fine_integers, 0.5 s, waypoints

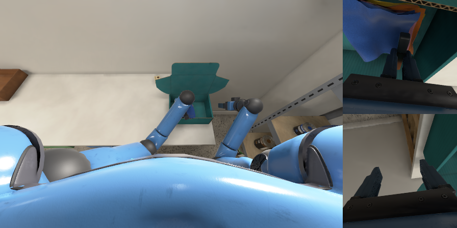R 482 -357 120, 54 5 -84, -9 100 0, 80. L 494 -60 82, 34 7 -94, 0 100 8, 16. Base. Head 0 63. Camera 93 0 752, 46 0 -89, 0 -100 0
48206,-35745,11985,-1117,25614,383,8024,49377,-6022,8191,187,27923,1085,1621,0,0,0,-1,10979

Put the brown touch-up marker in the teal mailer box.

48221,-35751,11978,-1118,25614,386,8024,49483,-6200,4500,219,28048,1230,1248,-3,37,0,3,10980
